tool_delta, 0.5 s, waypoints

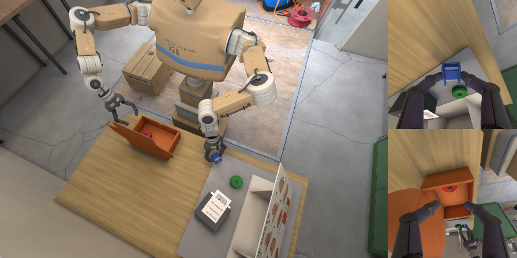R -348 825 472, 40 88 -23, 62 -8 78, 48, tips 0 -33 146, 0 32 147. L 71 899 289, 15 96 -25, 85 0 52, 30, tips 0 22 146, 0 -24 146. Base. Camera 1833, -4 90 44, 100 4 0

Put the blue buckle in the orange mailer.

R540497449491488513483t500506500i500493500 L545456427512510556485t500489497i500517495 B500500500
